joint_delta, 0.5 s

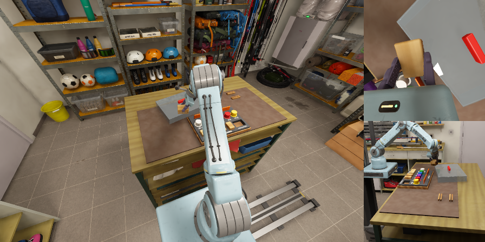R joints 9 47 -15 79 25 77 41, 665 -91 124, 15 48 -86, 96 -28 1, 49. Torso joints 582. Base. Camera 16 157 671, 66 -24 -71, -35 -94 0

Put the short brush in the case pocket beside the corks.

R621495512511408580347497 B500500500
